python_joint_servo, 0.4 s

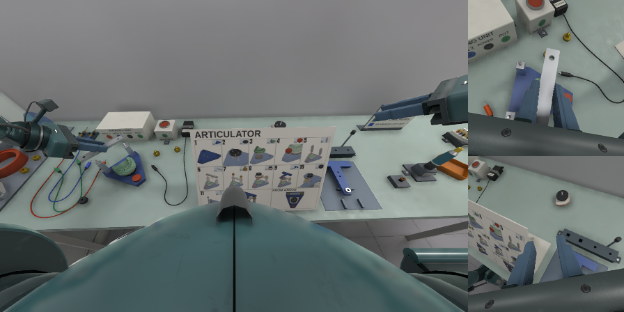R joints 96 99 -81 121 -68 61 -21, 408 -352 318, 53 46 -71, 65 -76 0, 30. L joints -2 53 23 103 -100 86 -40, 437 430 163, 47 -40 -79, -66 -75 0, 19. Torso joints 460. Base. Head 0 52. Camera 104 0 541, 62 0 -79, 0 -100 0
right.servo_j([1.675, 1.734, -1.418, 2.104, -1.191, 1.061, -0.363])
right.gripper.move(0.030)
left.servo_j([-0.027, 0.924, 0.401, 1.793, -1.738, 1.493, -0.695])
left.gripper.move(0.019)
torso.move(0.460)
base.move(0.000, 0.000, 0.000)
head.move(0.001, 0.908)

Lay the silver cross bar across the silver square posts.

right.servo_j([1.676, 1.734, -1.417, 2.104, -1.191, 1.062, -0.363])
left.servo_j([0.007, 0.886, 0.349, 1.698, -1.792, 1.436, -0.750])
left.gripper.move(0.009)
